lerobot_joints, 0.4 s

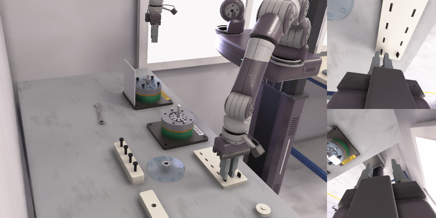R joints 33 16 19 111 0 33 -14, 348 -378 1054, 0 0 -100, -33 -94 0, 56. L joints 34 51 27 68 0 34 -123, 451 448 895, 0 1 -100, -100 0 0, 14. Torso joints 801. Base. Camera 979 1084 1527, -38 -79 -47, -91 41 6
{"right_j1.pos": 33.5, "right_j2.pos": 16.4, "right_j3.pos": 19.5, "right_j4.pos": 111.0, "right_j5.pos": -0.1, "right_j6.pos": 33.0, "right_j7.pos": -13.9, "right_grip.pos": 60, "left_j1.pos": 33.5, "left_j2.pos": 51.1, "left_j3.pos": 26.5, "left_j4.pos": 68.3, "left_j5.pos": -0.3, "left_j6.pos": 33.8, "left_j7.pos": -123.3, "left_grip.pos": 15, "t1.pos": 801.0, "forward.pos": 0.0, "left.pos": 0.0, "turn_left.pos": 0.0}

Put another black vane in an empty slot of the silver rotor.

{"right_j1.pos": 33.5, "right_j2.pos": 16.4, "right_j3.pos": 19.5, "right_j4.pos": 111.0, "right_j5.pos": -0.1, "right_j6.pos": 33.0, "right_j7.pos": -14.0, "right_grip.pos": 60, "left_j1.pos": 33.4, "left_j2.pos": 52.9, "left_j3.pos": 26.5, "left_j4.pos": 67.2, "left_j5.pos": -0.3, "left_j6.pos": 33.2, "left_j7.pos": -123.6, "left_grip.pos": 15, "t1.pos": 801.0, "forward.pos": -0.1, "left.pos": -0.1, "turn_left.pos": 0.0}
